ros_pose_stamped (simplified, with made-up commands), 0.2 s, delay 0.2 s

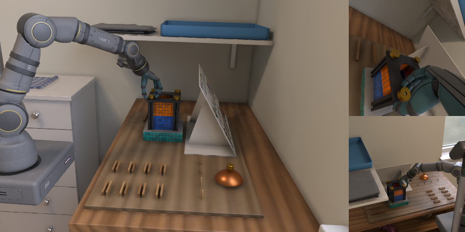R 429 356 994, 0 -1 -100, 73 68 -1, 32, tips 13 17 105, 20 61 105, 5 62 105. Base. Camera 600 -832 1344, -6 94 -34, 100 7 3
pose: {position: {x: 0.4292, y: 0.3563, z: 0.9938}, orientation: {x: 0.401, y: 0.916, z: -0.007, w: 0.002}}
gripper: {position: 0.0321}
thumb: {thumb_x: 0.0128, thumb_y: 0.0170, thumb_z: 0.1046}
index: {index_x: 0.0204, index_y: 0.0615, index_z: 0.1050}
middle: {middle_x: 0.0054, middle_y: 0.0620, middle_z: 0.1050}
base: {forward: 0.0000, left: 0.0000, turn_left: 0.000}

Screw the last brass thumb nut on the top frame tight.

pose: {position: {x: 0.4307, y: 0.3576, z: 0.9948}, orientation: {x: -0.037, y: 0.999, z: 0.000, w: -0.002}}
thumb: {thumb_x: 0.0126, thumb_y: 0.0164, thumb_z: 0.1046}
index: {index_x: 0.0204, index_y: 0.0617, index_z: 0.1049}
middle: {middle_x: 0.0054, middle_y: 0.0621, middle_z: 0.1049}
base: {forward: 0.0001, left: 0.0000, turn_left: 0.000}
